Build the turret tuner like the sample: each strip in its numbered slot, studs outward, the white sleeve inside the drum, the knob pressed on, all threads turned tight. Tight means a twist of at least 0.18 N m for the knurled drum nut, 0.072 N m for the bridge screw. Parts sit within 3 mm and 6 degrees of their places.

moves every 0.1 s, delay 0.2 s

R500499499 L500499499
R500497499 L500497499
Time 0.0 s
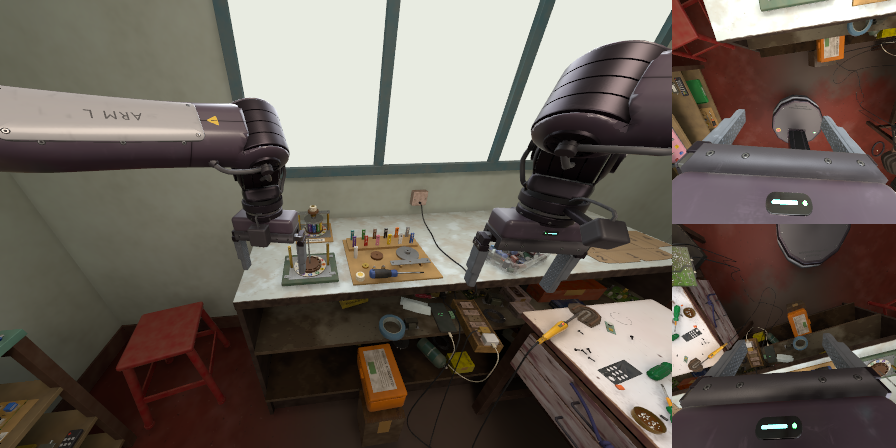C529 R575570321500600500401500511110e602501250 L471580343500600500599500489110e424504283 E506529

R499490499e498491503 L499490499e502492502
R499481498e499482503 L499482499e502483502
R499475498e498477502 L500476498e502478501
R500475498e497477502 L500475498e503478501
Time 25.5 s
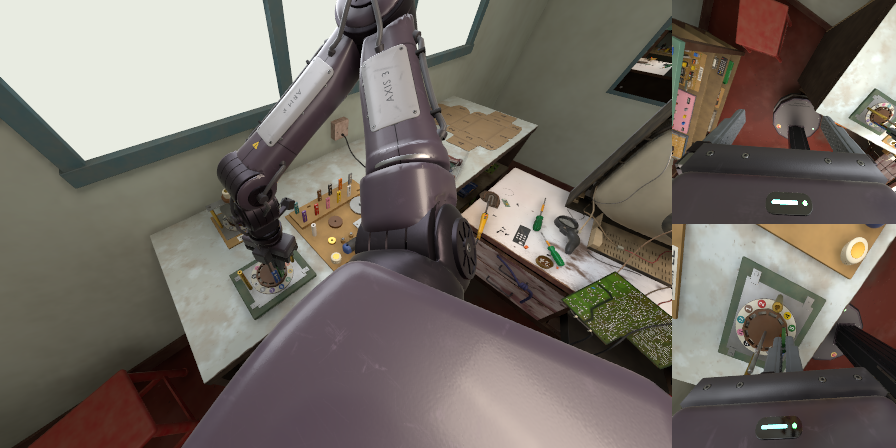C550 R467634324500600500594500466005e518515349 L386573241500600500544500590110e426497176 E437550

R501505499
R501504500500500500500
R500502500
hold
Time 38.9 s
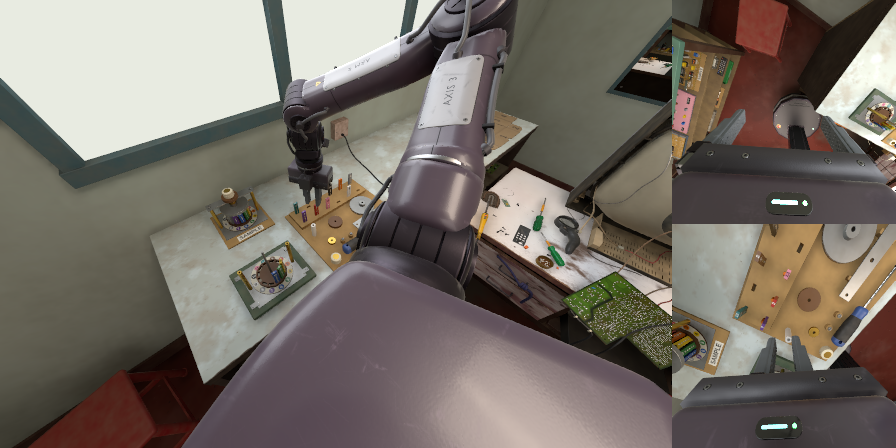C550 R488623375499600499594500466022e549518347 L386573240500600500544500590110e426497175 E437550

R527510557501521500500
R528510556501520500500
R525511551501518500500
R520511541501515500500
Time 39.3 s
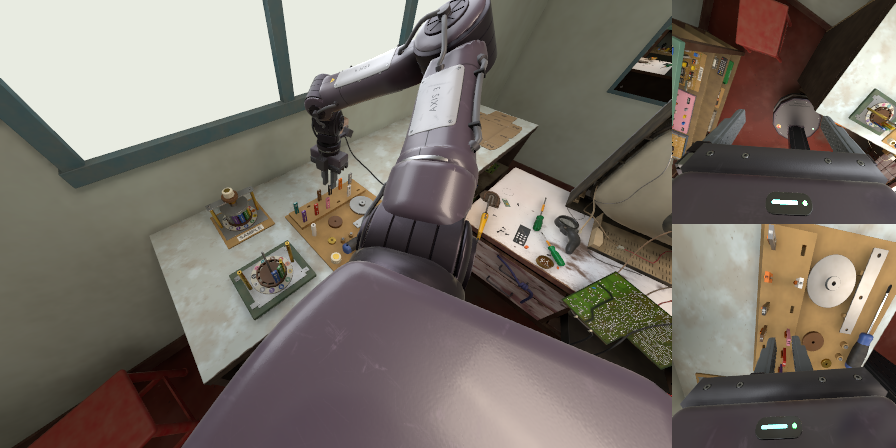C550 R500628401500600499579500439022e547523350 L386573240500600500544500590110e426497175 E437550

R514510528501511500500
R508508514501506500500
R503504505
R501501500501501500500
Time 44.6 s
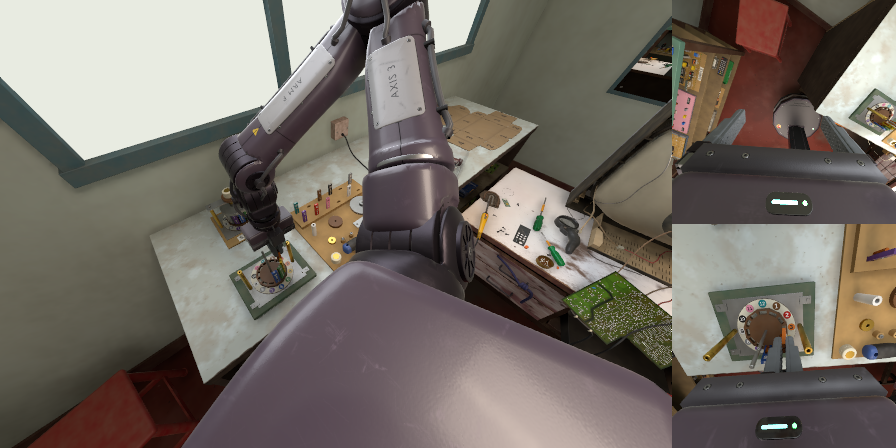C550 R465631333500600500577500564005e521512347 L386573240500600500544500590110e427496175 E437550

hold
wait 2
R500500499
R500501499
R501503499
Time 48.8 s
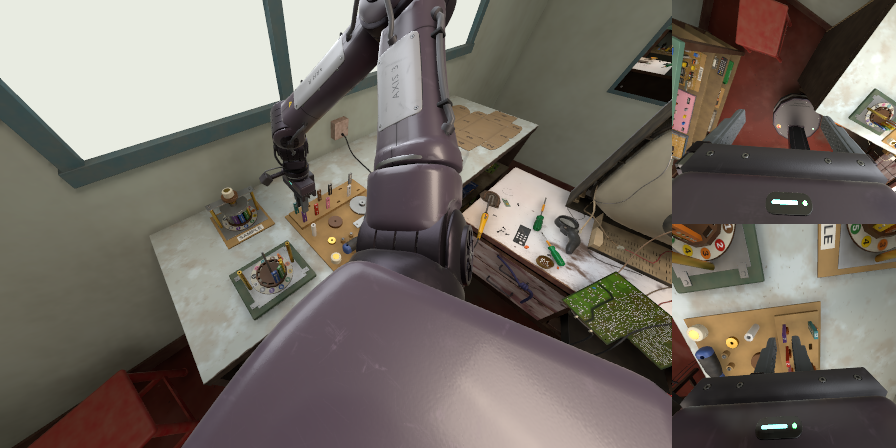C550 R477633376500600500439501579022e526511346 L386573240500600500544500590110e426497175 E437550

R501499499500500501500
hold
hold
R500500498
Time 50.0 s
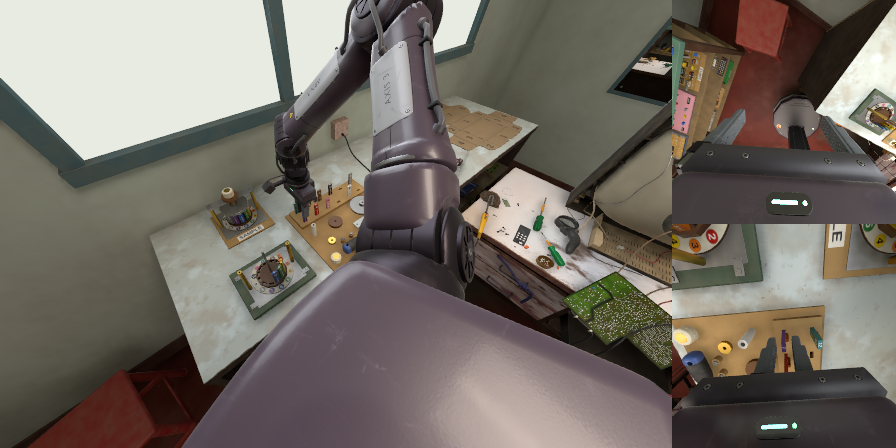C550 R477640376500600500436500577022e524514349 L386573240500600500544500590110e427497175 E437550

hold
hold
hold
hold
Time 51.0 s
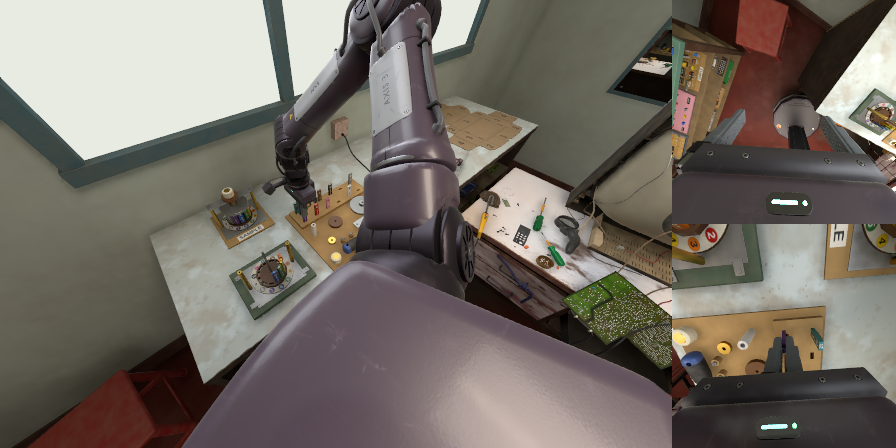C550 R477640376500600500436500576005e523514349 L386573240500600500544500590110e427497175 E437550

R500479496
R498471489500502500500
R495465479500505500500
R491465468500509500500e517491493
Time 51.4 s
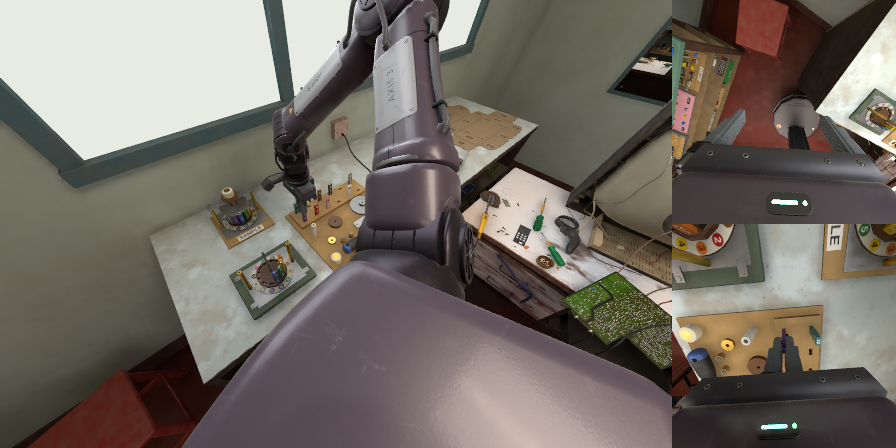C550 R477635375500600500436500577005e525511347 L386573240500600500544500590110e427496175 E437550

R487467457500511500500e515495495
R485469450500512499500
R485471448500513499500e503495495
R484471447499514500500e503500500
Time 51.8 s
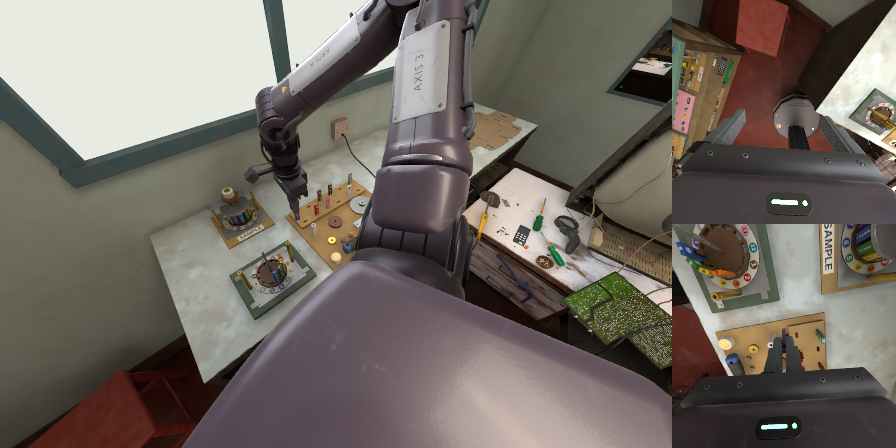C550 R473621362499600500445499584005e533506343 L386573240500600500544500590110e426497175 E437550

R485471447499514500500e497496497
R485472447499514500500e490493496
R485474447499513500500e486497499
R487483454499512500500e482498500
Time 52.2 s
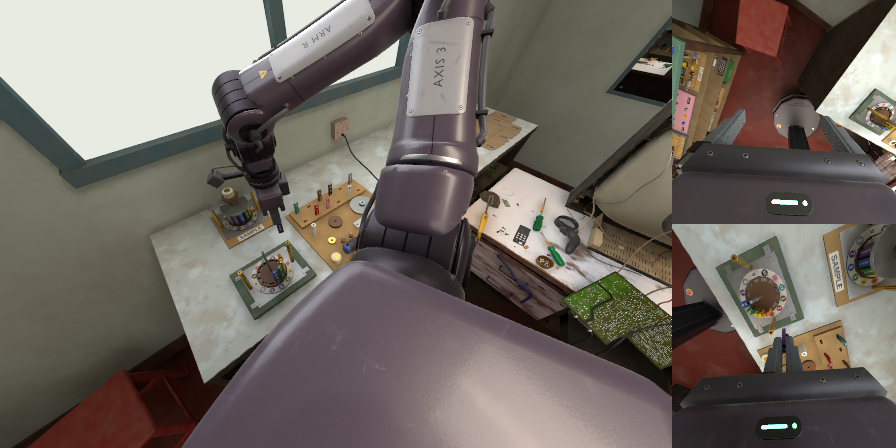C550 R466608340500600500463500593005e534504341 L386573241500600500544500590110e426497176 E437550

R490496464499509499500e479503503
R493513477499506500500e478509508
R497528489e478511509
R500538496500501500500e477514510
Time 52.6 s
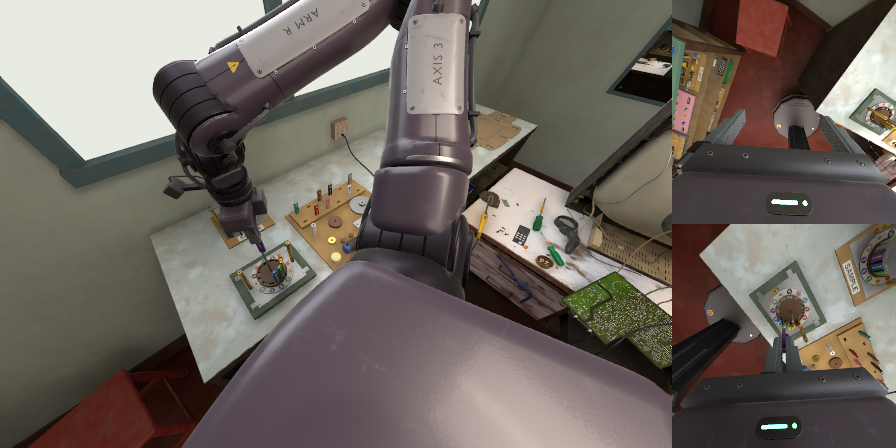C550 R460601321500600500480500598005e528503341 L386573241500600500544500590110e426497176 E437550

R501542499e477523515
R500540499e479523514
R501537499500500501500
R501531499
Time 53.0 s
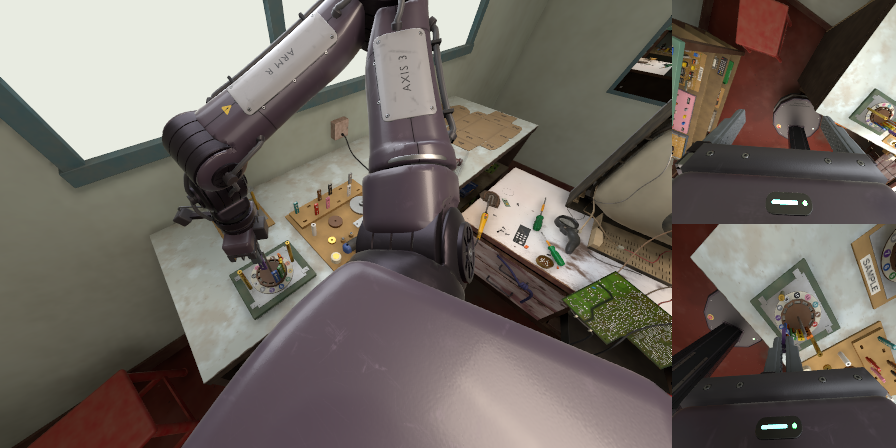C550 R459616318501600500483500599005e518510346 L386573241500600500544500590110e427496176 E437550

R501523499
R501515499
R501508499
hold
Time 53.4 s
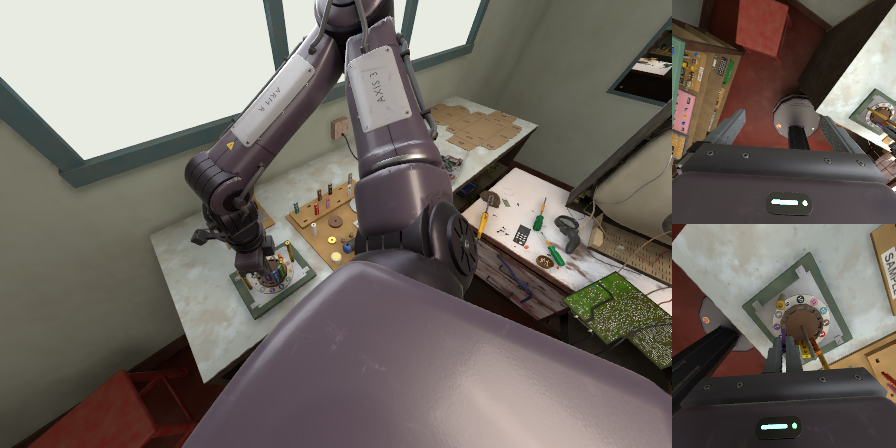C550 R459629317500600500483500599005e511516348 L386573240500600500544500590110e427496176 E437550

R501500500
hold
hold
hold
hold
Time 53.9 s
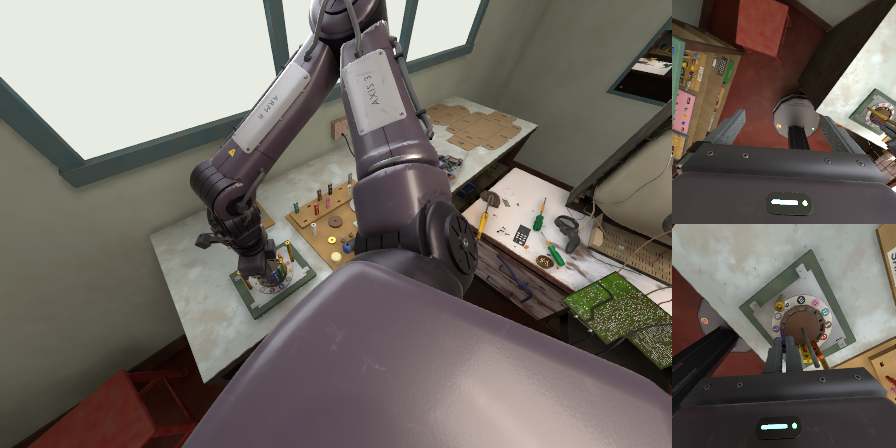C550 R459633318500600500483500599005e510517349 L386573240500600500544500590110e427496176 E437550

R500500498
R500501498
R500503499500500501500
R501504499
R501505499
R501505499
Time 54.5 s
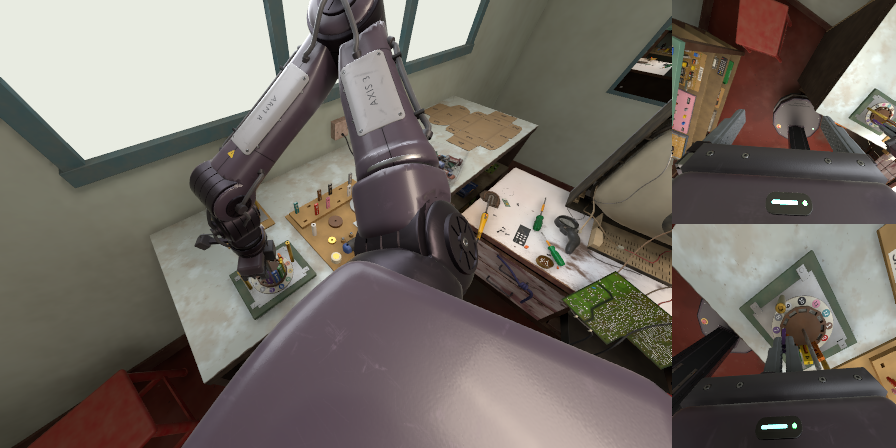C550 R459633318500600500483500599005e509517349 L386573241500600500544500590110e427496176 E437550

R500504499
R500502499
hold
hold
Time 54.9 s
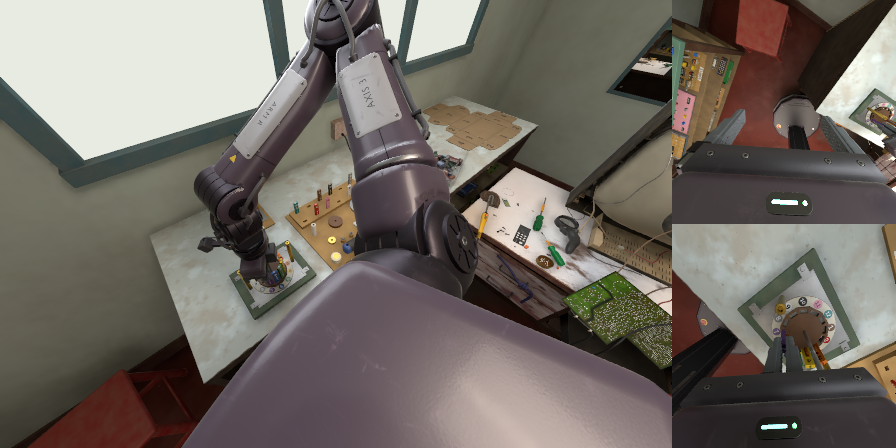C550 R459636317499600500483500599005e508518349 L386573240500600500544500590110e427496176 E437550

R501500499500500500510
R501500499500500500508
hold
hold
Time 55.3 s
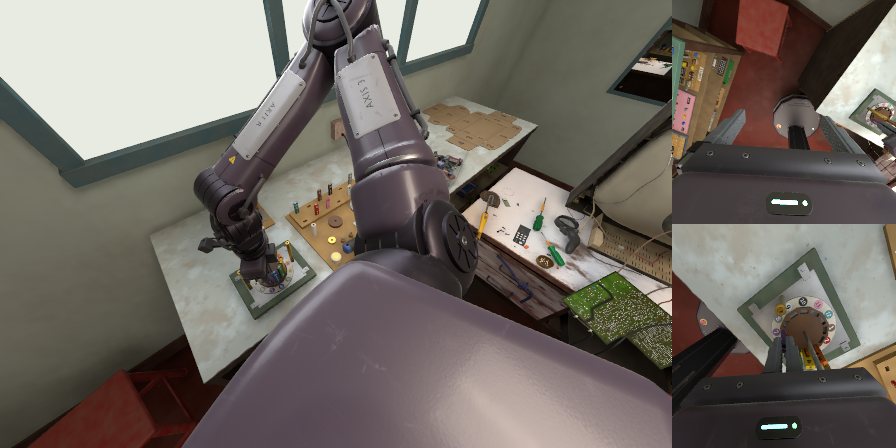C550 R459636317500600500483500598005e508519349 L386573240500600500544500590110e427496176 E437550

R501498500
R501493500
R501485499
R500471499
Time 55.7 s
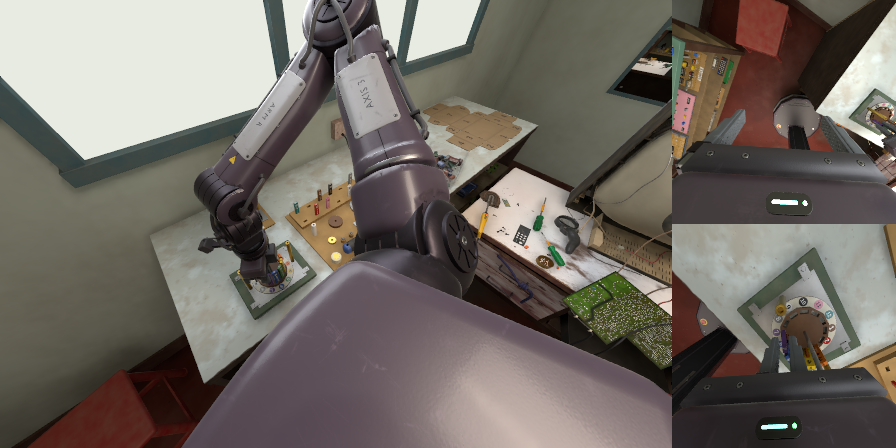C550 R459636317500600500483500598013e508518349 L386573240500600500544500590110e427496176 E437550

R502460501
R506458507
R511464517500498500500e534495501
R518478532500497500500e538507505
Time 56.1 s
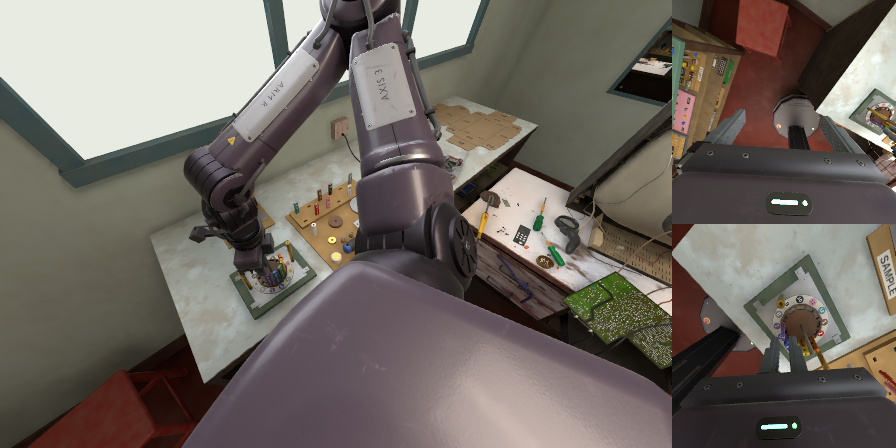C550 R459624318499600500483500598013e515513348 L386573240500600500544500590110e427496176 E437550

R524493544500496499509e540516508
R529504551500494499500
R531508554501493500500e538522504
R532510554501492500500e532513498
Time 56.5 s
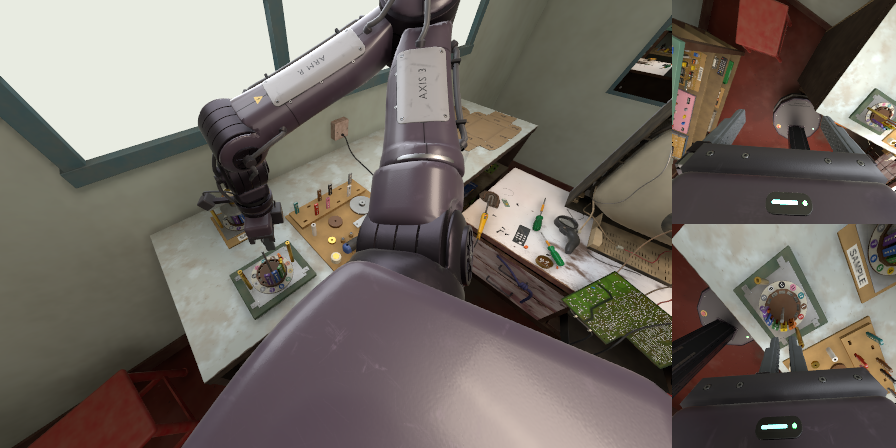C550 R465615328499600499480500598013e533516350 L386573241500600500544500590110e426497176 E437550

R532510555501492499500e525508496
R532509555501492499500e519507496
R532509556501492500500e514501495
R532509557502492500500
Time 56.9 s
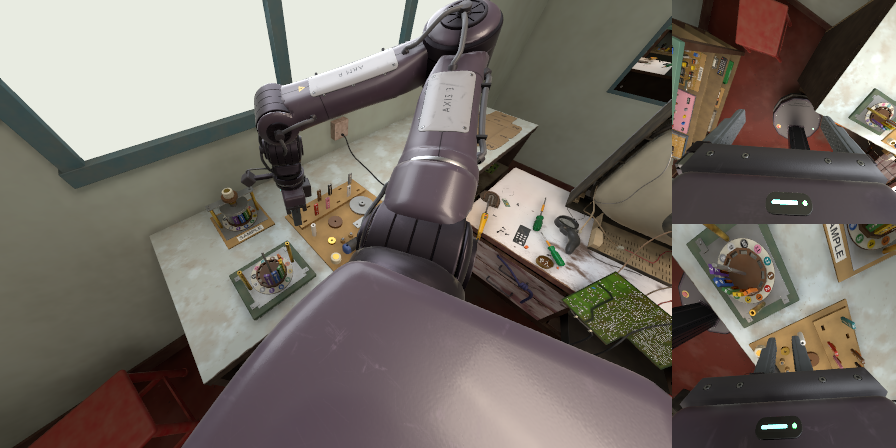C550 R479619354500600499468501595022e549524350 L386573240500600500544500590110e426497175 E437550

R533508556502492500500
R532509556501492499500
R532509556501492499500
R531509554501491500500
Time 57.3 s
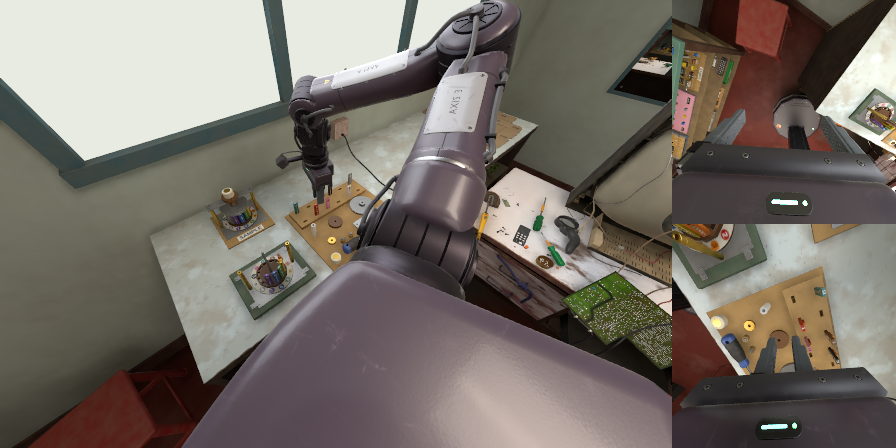C550 R492623379500600499456501590022e554524348 L386573240500600500544500590110e426497175 E437550

R531508554501491500500
R531508554501492500500
R530509551501493500500
R525510543501494500500e471510510
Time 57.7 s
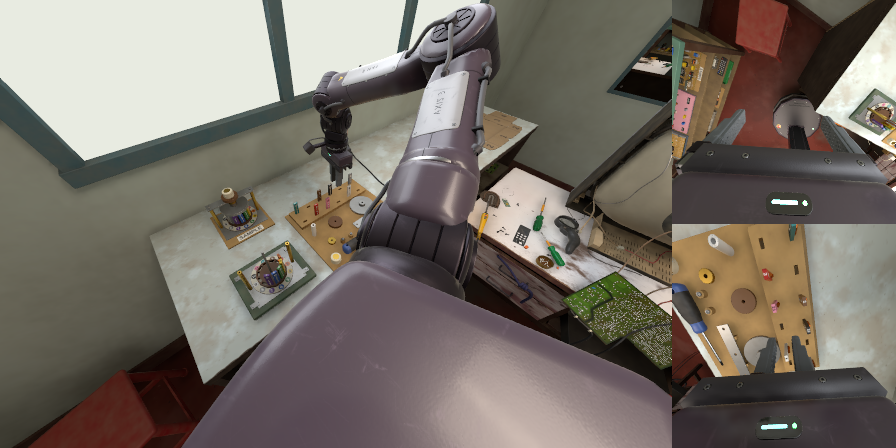C550 R504627401500600499446501584022e548526350 L386573240500600500544500590110e426497175 E437550

R518510532501495500500e471508508
R510508518501496500500e478507506
R505505507e489505503
R502502501
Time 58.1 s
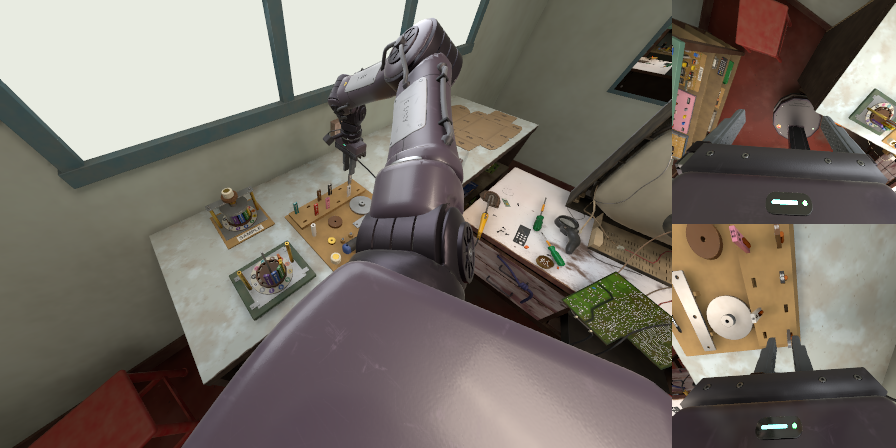C550 R516632423500600499437501578022e537530355 L386573240500600500544500590110e426497175 E437550

hold
hold
hold
hold
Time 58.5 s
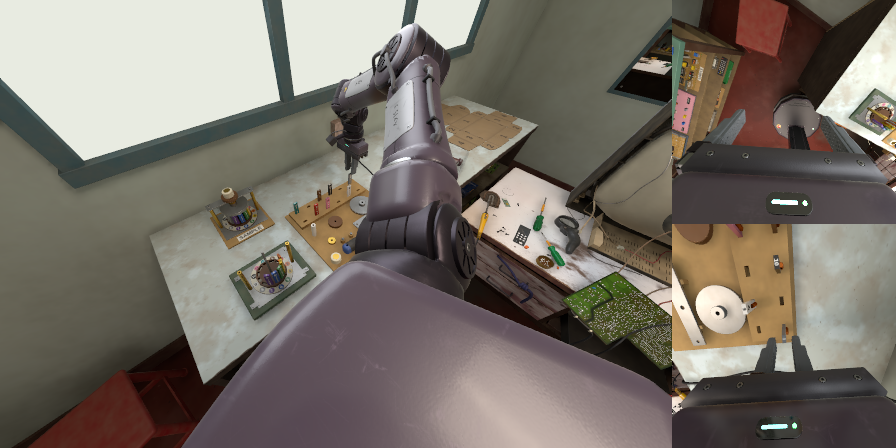C550 R517634426500600500436500577022e534531355 L386573240500600500544500590110e426497175 E437550

hold
hold
R500498497
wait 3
R501501498
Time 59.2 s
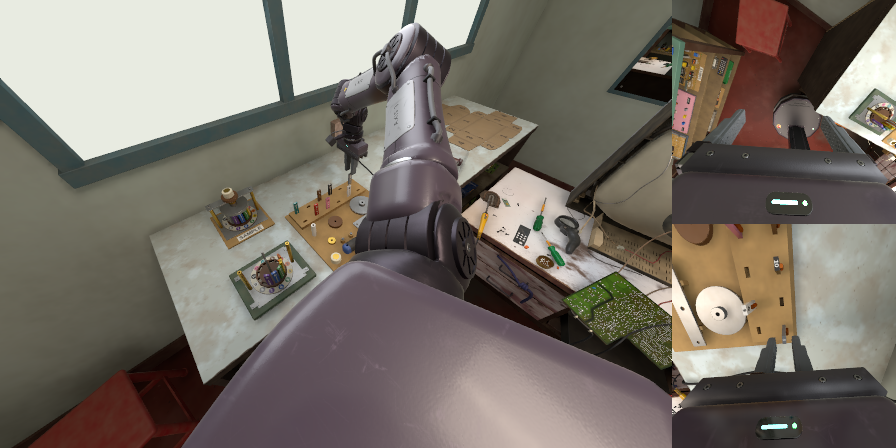C550 R517634426500600500436500577022e535531355 L386573240500600500544500590110e426497175 E437550

R501503498
R500507498e494502501
R499510498e492504502
R500508497500499500500
R500505498
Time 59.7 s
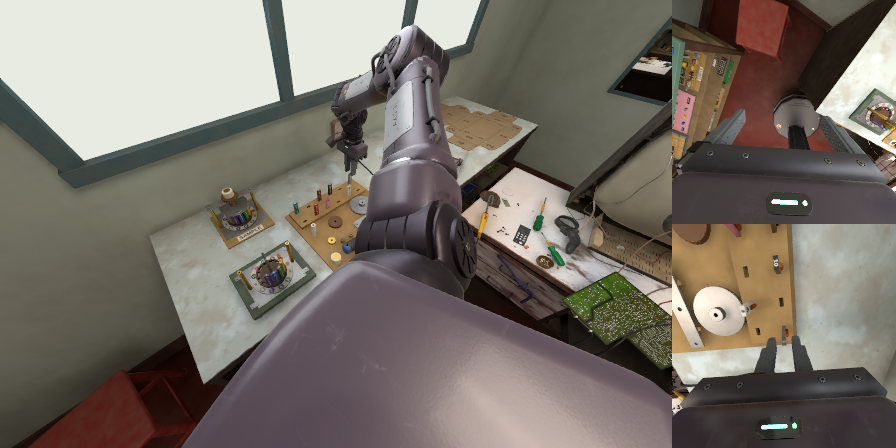C550 R517636426500600500436500577022e534531356 L386573240500600500544500590110e426497175 E437550

R500502498
R501500498501500501478
R501499498
R501499498500500500500
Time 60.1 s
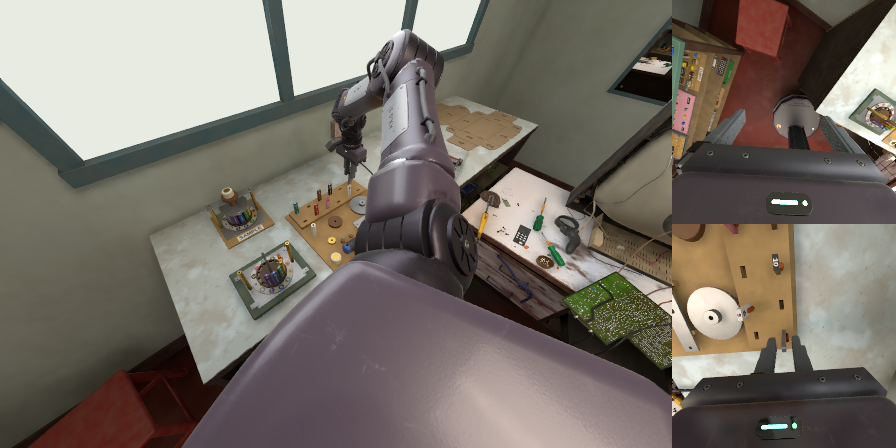C550 R517640425500600500436501576022e533533356 L386573240500600500544500590110e426497175 E437550

hold
hold
R500498498
hold
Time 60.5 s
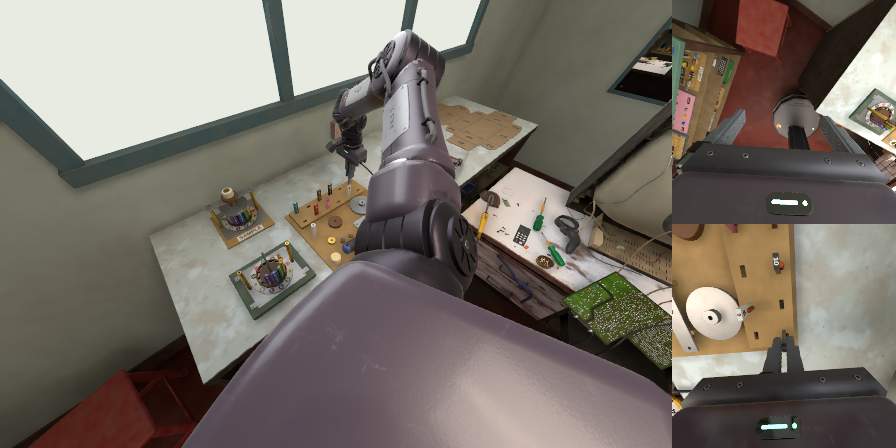C550 R517640425500600500436500576005e533533356 L386573240500600500544500590110e426497175 E437550

R501496498
R501492498
R500483498e495488497
R499473496
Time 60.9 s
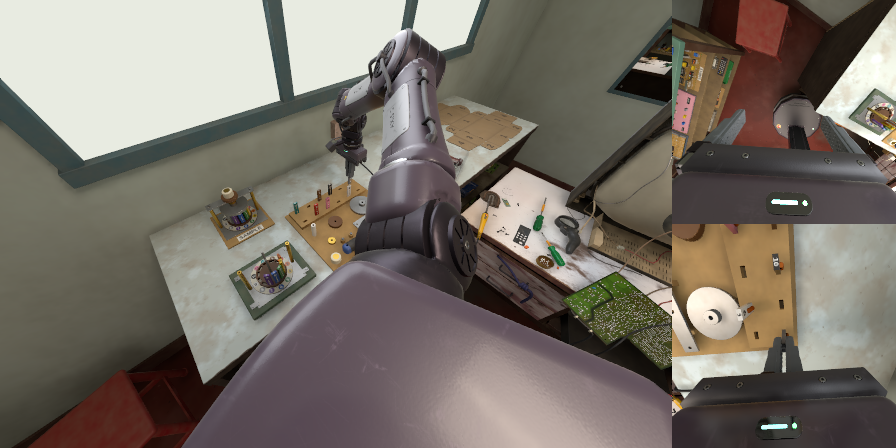C550 R517639425500600500436500576005e533532356 L386573240500600500544500590110e426497175 E437550

R496466490500502500500
R492464482500505500500
R484468470500508500500
R478476458500511500500
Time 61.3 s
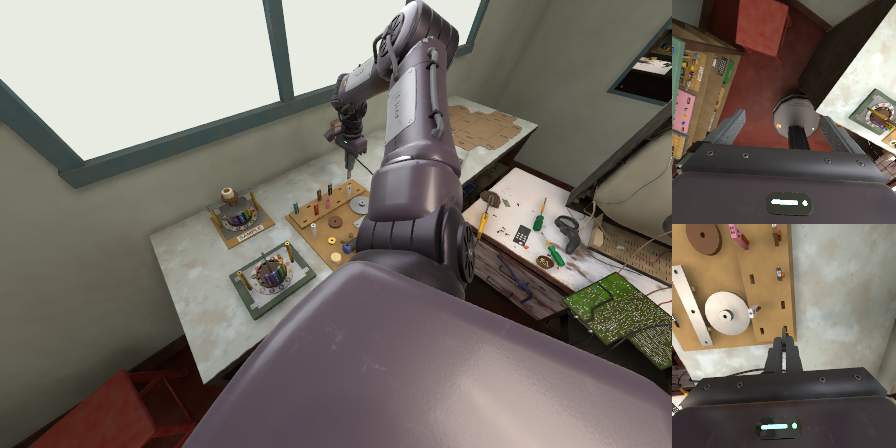C550 R515628423500600500437500578005e534525353 L386573240500600500544500590110e426497175 E437550

R473483451499514500500
R471487447499515500500e516490489
R470489446499515500500e517496492
R469488446499514500500e513498494
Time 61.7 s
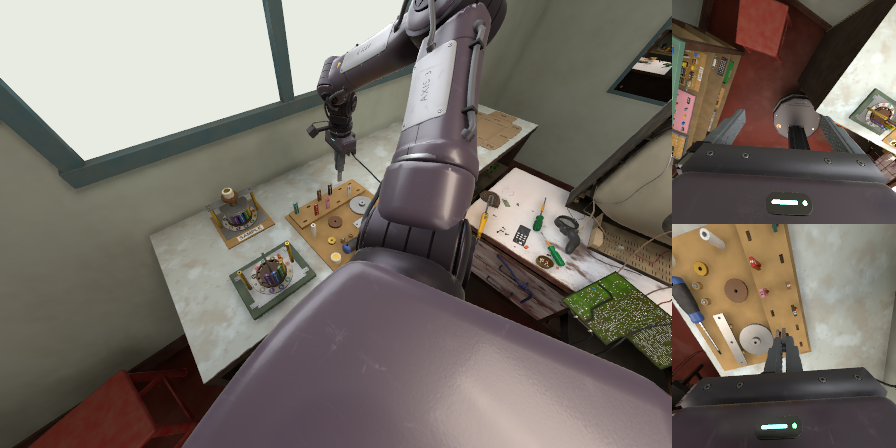C550 R507619408499600500450499586005e541514346 L386573240500600500544500590110e426497175 E437550

R469488446499514500500
R469489446500515500500
R469488446500515500500
R470488446499515500500
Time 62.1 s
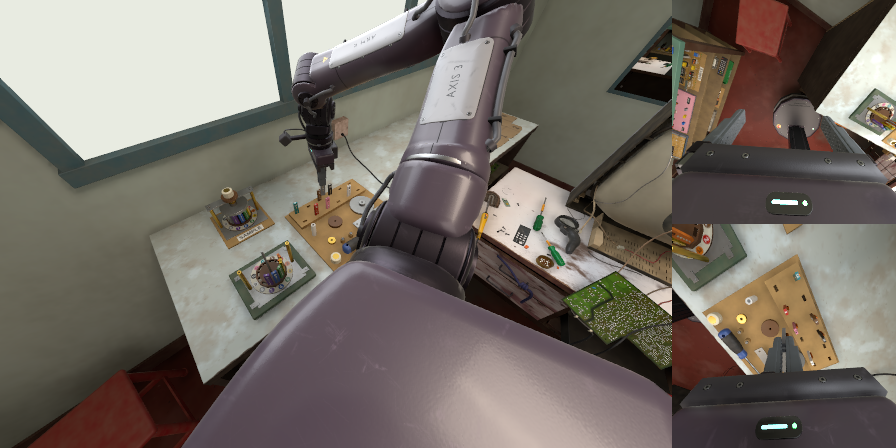C550 R491613382500600500473500596005e548511343 L386573240500600500544500590110e426497175 E437550

R470489446499515500500
R470489446499515500500
R470488446499516500500
R469488446499516500500
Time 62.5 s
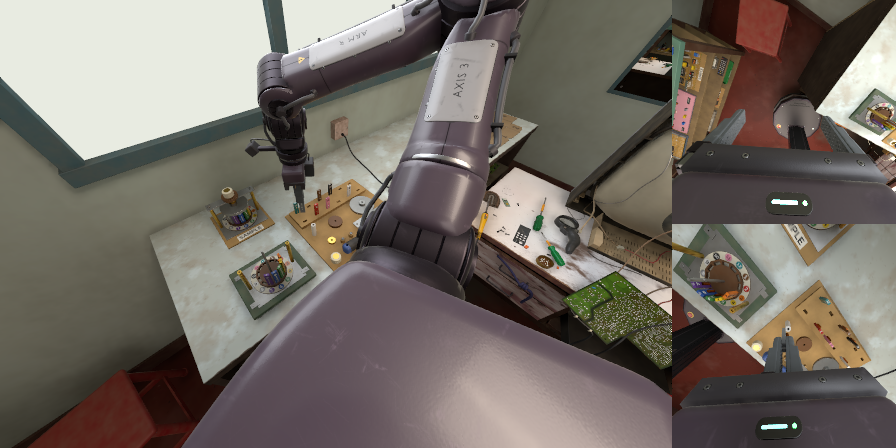C550 R478608359500600501495500600005e547511343 L386573240500600500544500590110e426497176 E437550

R469489446499515500500
R470490446499514500500
R472493450499514501500
R475500456499512501500e464495498
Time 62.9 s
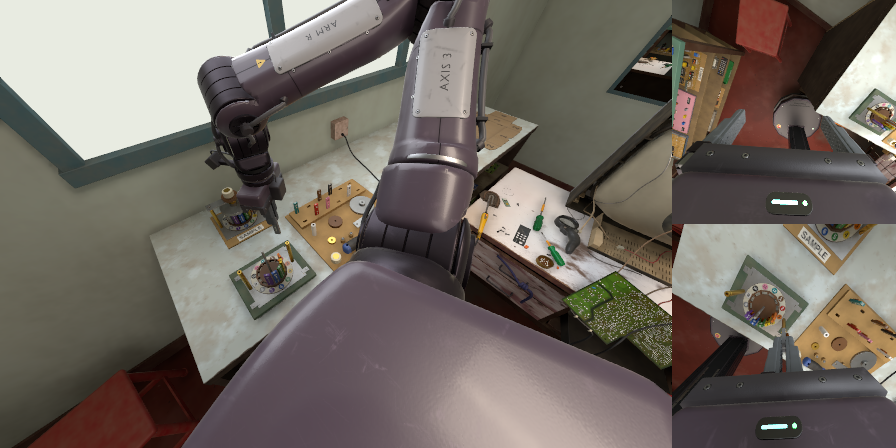C550 R465604336501600500518500598005e537507343 L386573241500600500544500590110e426496176 E437550

R482513469499509500500e465508507
R489525481499505500500e469515510
R495535491e475518510
R499541497500501501500e478525513
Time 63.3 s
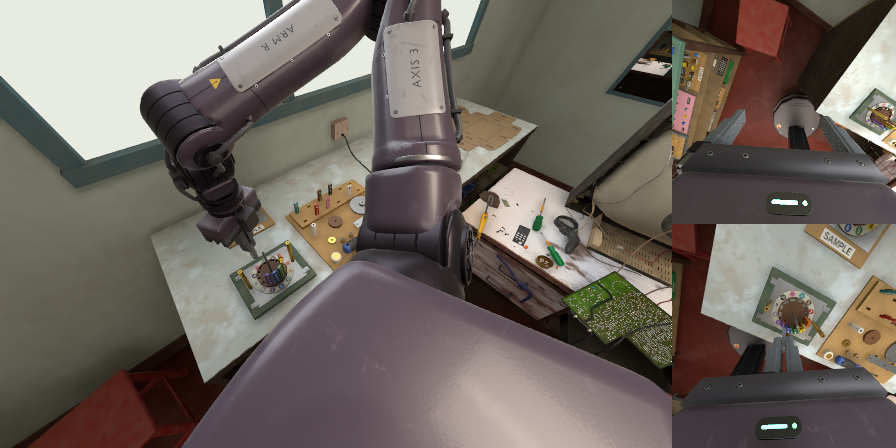C550 R456605321501600500532500595005e522505343 L386573241500600500544500590110e427497176 E437550

R501540500e480525513
R501536500e481519508
R501529499
R501521499
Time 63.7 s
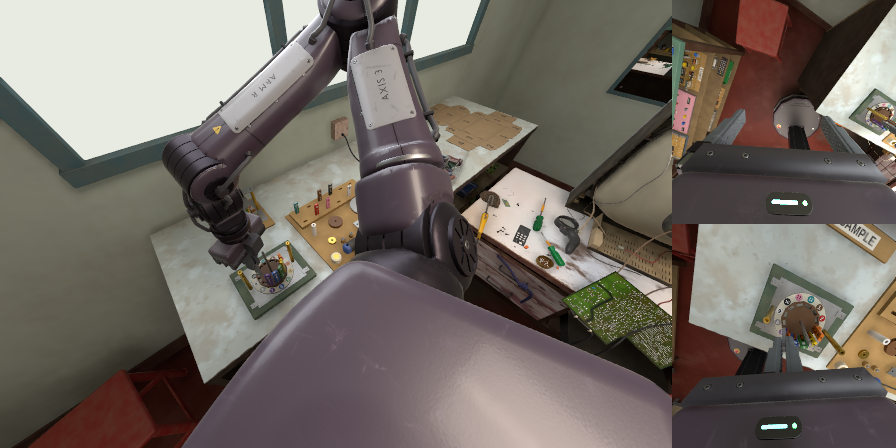C550 R455624318500600500535500594005e512515348 L386573240500600500544500590110e427497175 E437550

R500511499
R501505499
R501502500
hold
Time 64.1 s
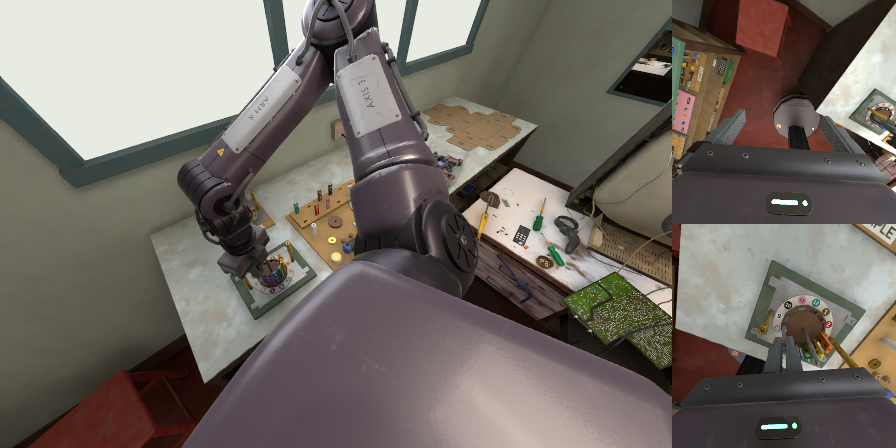C550 R455632318500600500534500594005e508519349 L386573240500600500544500590110e427497176 E437550

hold
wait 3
R502499500
hold
hold
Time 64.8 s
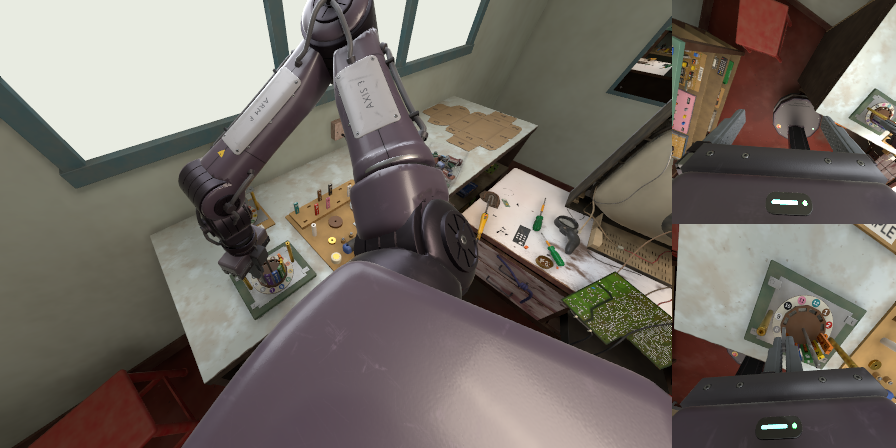C550 R455633318500600500534500594005e507519349 L386573240500600500544500590110e427497176 E437550

hold
R500500499
R500501498
R501502498
R501503498
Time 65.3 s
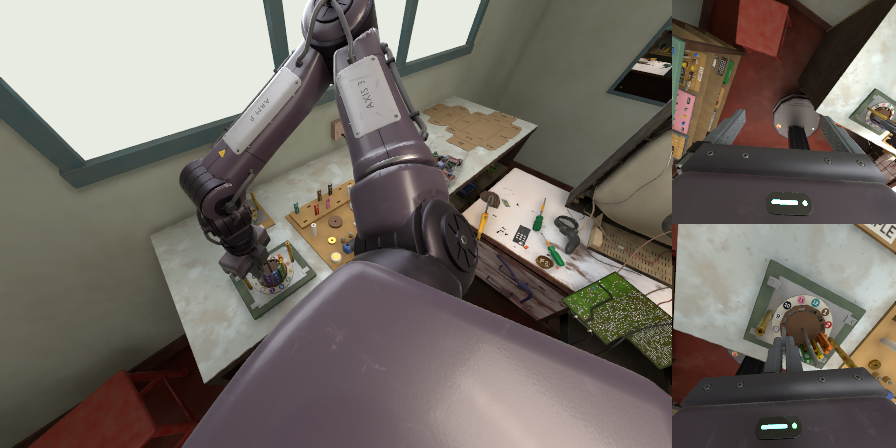C550 R455633318500600500534500594005e507519349 L386573240500600500544500590110e427497176 E437550

R501504499
R501504499
R501504499
R501504499
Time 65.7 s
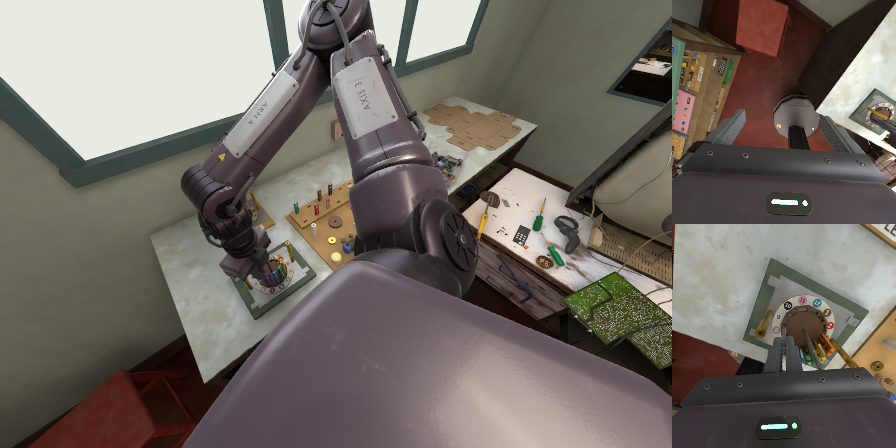C550 R455635318500600500534500594005e506520349 L386573240500600500544500590110e427497176 E437550

R500503499
hold
R501500499
hold
